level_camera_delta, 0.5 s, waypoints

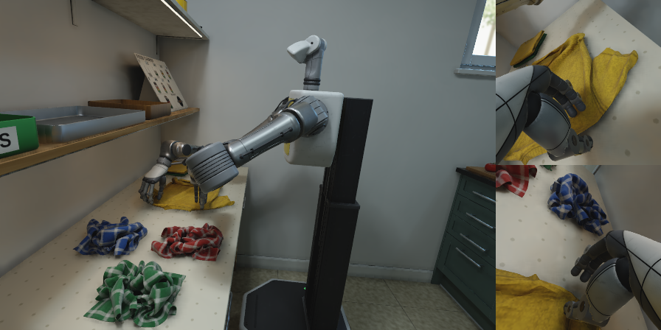R -368 475 1099, -6 100 -4, -40 -6 -91, 39, tips 14 23 134, 25 78 135, 6 78 135, -11 78 131. L -160 474 1082, -1 100 4, 13 4 -99, 38, tips 14 -24 134, 25 -78 135, 7 -78 135, -11 -78 132. Base. Camera 1313, 2 26 97, 100 -7 0

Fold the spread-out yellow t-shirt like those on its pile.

R508498504501488497502t500500500i500502500m500502500r500502500 L492498506499503500504t499502500i500498500m500498500r500498500 B500500500
